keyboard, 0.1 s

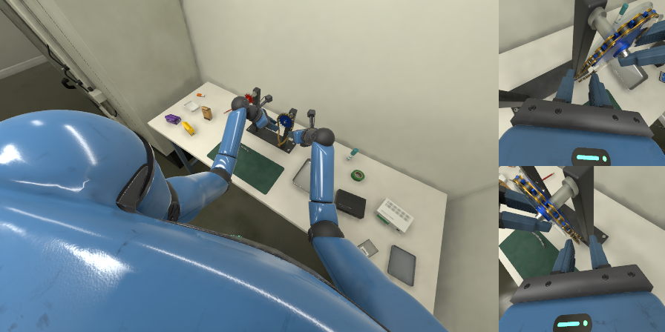R 214 596 547, -18 67 72, 97 0 25, 30. L 125 602 605, 72 67 17, 24 0 -97, 30. Camera 810, 0 85 52, 100 0 0

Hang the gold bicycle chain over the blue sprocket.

R> s3 x1 L> a3 s1
